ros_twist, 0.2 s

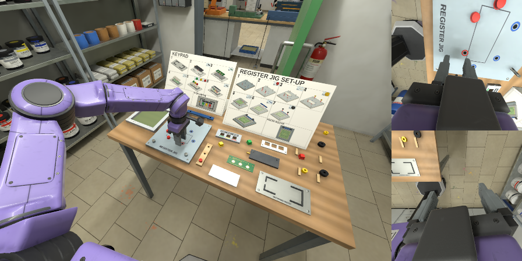R 432 -551 1198, 0 0 -100, 0 -100 0, 94. L 554 214 950, 0 0 -100, 98 -19 0, 32. Base. Head 16 45. Camera 128 22 1471, 68 19 -71, 27 -96 0

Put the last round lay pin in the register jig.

right_twist: {linear: {x: 0.000, y: 0.000, z: 0.000}, angular: {x: 0.00, y: 0.00, z: 0.00}}
right_gripper: {position: 0.094}
left_twist: {linear: {x: -0.095, y: -0.202, z: 0.020}, angular: {x: 0.00, y: 0.00, z: 0.00}}
left_gripper: {position: 0.032}
cmd_vel: {linear: {x: 0.000, y: 0.000}, angular: {z: 0.00}}
head: {pan: 0.00, tilt: 0.00}
